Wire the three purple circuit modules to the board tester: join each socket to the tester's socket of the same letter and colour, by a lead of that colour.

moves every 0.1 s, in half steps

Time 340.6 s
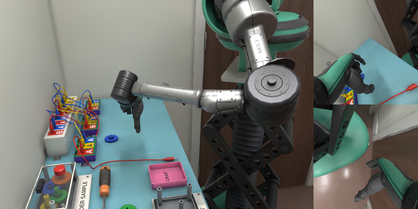C525 R614724530564573476436568535096t515488623i521606624m504606625r487607622l472604602e611589542 L484607432507598521503520402048t515496623i515410624m506457574r490460566l479461560e553558364

L591566464503502448500
L568568474503502456500
L543564483502502464500
L523552491502502476500
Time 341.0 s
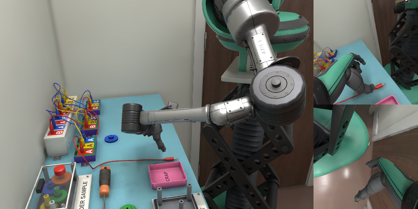C525 R614724531564573476436568535096t515488623i521606624m504606625r487607622l472604602e611589542 L500621426537590523509521403047t515496623i515410624m506457574r490460566l479461560e555558365

L510538497501502488500
L504522500500500494500
L500508500500500498500
hold
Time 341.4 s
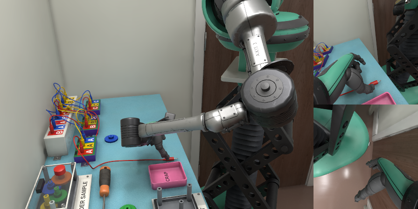C525 R614724531564573476436568535096t515488623i521606624m504606625r487607622l472604602e611589542 L501626426543587523510521403047t515496623i515410624m506457574r490460566l479461560e552560366

hold
hold
L500508502
L502518504
L502522502
